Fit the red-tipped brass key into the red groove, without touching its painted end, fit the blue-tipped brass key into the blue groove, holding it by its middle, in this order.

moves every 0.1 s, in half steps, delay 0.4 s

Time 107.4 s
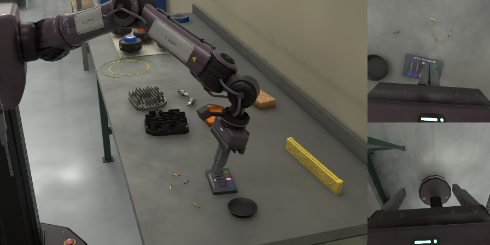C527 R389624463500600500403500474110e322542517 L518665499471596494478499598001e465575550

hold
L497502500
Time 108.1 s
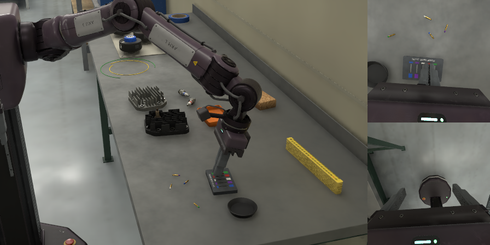C527 R389624463500600500403500474110e322542517 L518666499471596495485500599001e465576549

hold
hold
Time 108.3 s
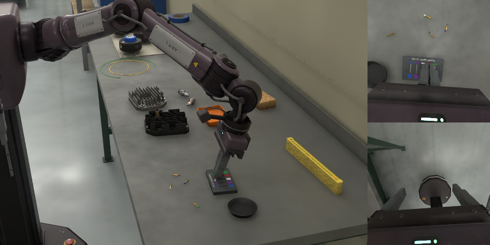C527 R389624463500600500403500474110e322542517 L518667499471596495485500599001e465577549

hold
hold
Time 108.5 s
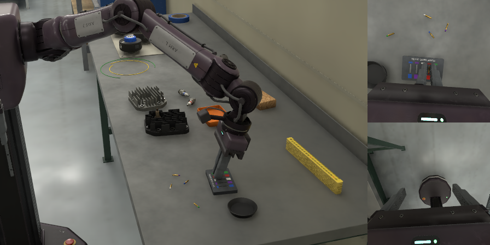C527 R389624463500600500403500474110e322542517 L518667499471596495485500599007e465577549

hold
hold
hold
L495496503
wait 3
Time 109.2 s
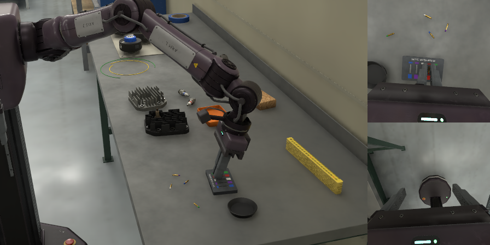C527 R389624463500600500403500474110e322542517 L518667499471596495484500599007e465577549

L496490502
L496482502500498497507
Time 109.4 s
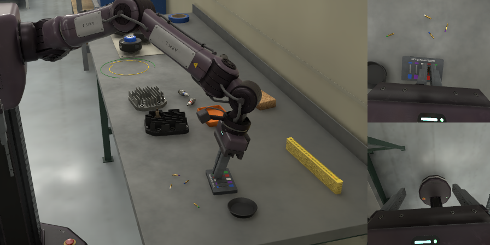C527 R389624463500600500403500474110e322542517 L518667499471596495484500599007e465577549

L489474501502488488500
L480472499505474481500
L464472497510458472500e462428505
